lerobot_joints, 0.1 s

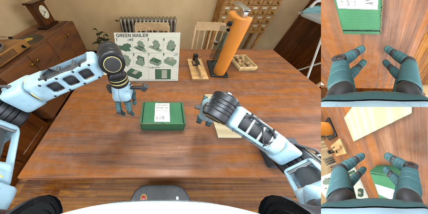R joints 34 42 -43 139 24 -114 -105, 435 -197 137, 54 -20 -82, -77 28 -57, 40, tips 19 -28 131, 19 28 131, -19 28 131, -19 -28 131. L joints 81 42 -73 112 87 -102 68, 432 133 169, 1 -1 -100, -100 0 -1, 40, tips 19 28 131, 19 -28 131, -19 -28 131, -19 28 131. Torso joints 625. Base. Head 0 52. Camera 129 0 558, 62 0 -79, 0 -100 0
{"right_j1.pos": 33.5, "right_j2.pos": 42.4, "right_j3.pos": -43.1, "right_j4.pos": 138.6, "right_j5.pos": 24.4, "right_j6.pos": -114.2, "right_j7.pos": -105.5, "right_grip.pos": 36, "right_thumb_x.pos": 18.5, "right_thumb_y.pos": -28.1, "right_thumb_z.pos": 131.1, "right_index_x.pos": 18.6, "right_index_y.pos": 28.4, "right_index_z.pos": 130.7, "right_middle_x.pos": -18.6, "right_middle_y.pos": 27.9, "right_middle_z.pos": 131.2, "right_ring_x.pos": -18.6, "right_ring_y.pos": -28.2, "right_ring_z.pos": 130.7, "left_j1.pos": 81.1, "left_j2.pos": 42.2, "left_j3.pos": -73.4, "left_j4.pos": 111.6, "left_j5.pos": 87.0, "left_j6.pos": -101.5, "left_j7.pos": 67.9, "left_grip.pos": 36, "left_thumb_x.pos": 18.5, "left_thumb_y.pos": 28.0, "left_thumb_z.pos": 131.0, "left_index_x.pos": 18.6, "left_index_y.pos": -27.9, "left_index_z.pos": 131.4, "left_middle_x.pos": -18.6, "left_middle_y.pos": -27.6, "left_middle_z.pos": 131.0, "left_ring_x.pos": -18.6, "left_ring_y.pos": 27.8, "left_ring_z.pos": 131.0, "t1.pos": 624.9, "forward.pos": 0.0, "left.pos": 0.0, "turn_left.pos": 0.0, "pan.pos": 0.1, "tilt.pos": 51.7}

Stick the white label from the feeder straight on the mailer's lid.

{"right_j1.pos": 33.6, "right_j2.pos": 42.4, "right_j3.pos": -43.2, "right_j4.pos": 138.5, "right_j5.pos": 24.3, "right_j6.pos": -114.2, "right_j7.pos": -105.5, "right_grip.pos": 36, "right_thumb_x.pos": 18.5, "right_thumb_y.pos": -28.2, "right_thumb_z.pos": 131.1, "right_index_x.pos": 18.6, "right_index_y.pos": 28.5, "right_index_z.pos": 130.6, "right_middle_x.pos": -18.6, "right_middle_y.pos": 27.7, "right_middle_z.pos": 131.2, "right_ring_x.pos": -18.6, "right_ring_y.pos": -28.4, "right_ring_z.pos": 130.7, "left_j1.pos": 80.8, "left_j2.pos": 48.5, "left_j3.pos": -71.9, "left_j4.pos": 113.8, "left_j5.pos": 88.4, "left_j6.pos": -102.5, "left_j7.pos": 63.9, "left_grip.pos": 36, "left_thumb_x.pos": 18.5, "left_thumb_y.pos": 27.9, "left_thumb_z.pos": 131.2, "left_index_x.pos": 18.6, "left_index_y.pos": -28.4, "left_index_z.pos": 131.4, "left_middle_x.pos": -18.6, "left_middle_y.pos": -26.9, "left_middle_z.pos": 131.0, "left_ring_x.pos": -18.6, "left_ring_y.pos": 27.1, "left_ring_z.pos": 131.1, "t1.pos": 624.9, "forward.pos": 0.0, "left.pos": 0.0, "turn_left.pos": 0.0, "pan.pos": 0.1, "tilt.pos": 51.7}
